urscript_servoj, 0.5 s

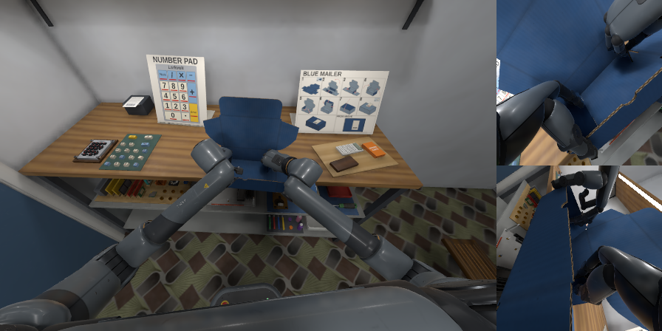R joints 5 38 -31 119 11 -42 -7, 572 -143 905, 55 -11 -82, 58 77 28, 0, tips 12 39 121, 24 51 124, 6 52 126, -14 43 56. L joints 25 22 -43 113 6 -86 35, 548 45 926, 6 13 -99, -96 29 -2, 84, tips 16 8 122, 26 -79 128, 6 -105 125, -13 -40 66. Torso joints 681. Base. Head -6 49. Camera 127 -8 1432, 65 -6 -76, -10 -100 0
servoj([0.0797, 0.6640, -0.5464, 2.0774, 0.1996, -0.7341, -0.1282]) # right
rq_move(255) # right
set_thumb([0.012, 0.039, 0.121]) # right
set_index([0.024, 0.051, 0.124]) # right
set_middle([0.006, 0.052, 0.126]) # right
set_ring([-0.014, 0.043, 0.056]) # right
servoj([0.4409, 0.3866, -0.7466, 1.9696, 0.1043, -1.5069, 0.6125]) # left
rq_move(33) # left
set_thumb([0.016, 0.008, 0.122]) # left
set_index([0.026, -0.079, 0.128]) # left
set_middle([0.006, -0.105, 0.125]) # left
set_ring([-0.013, -0.040, 0.066]) # left
set_torso([0.681])
set_base([0.000, 0.000, 0.0000])
set_head([-0.1000, 0.8620])

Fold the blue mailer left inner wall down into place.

servoj([0.0872, 0.6630, -0.5584, 2.0482, 0.2255, -0.7341, -0.1296]) # right
set_thumb([0.019, 0.064, 0.110]) # right
set_index([0.023, 0.035, 0.117]) # right
set_middle([0.006, 0.035, 0.116]) # right
servoj([0.4256, 0.4288, -0.7353, 1.9921, 0.1837, -1.4893, 0.5148]) # left
rq_move(38) # left
set_index([0.027, -0.079, 0.128]) # left
set_middle([0.006, -0.103, 0.126]) # left
set_base([0.000, 0.000, -0.0002])
set_head([-0.1023, 0.8618])
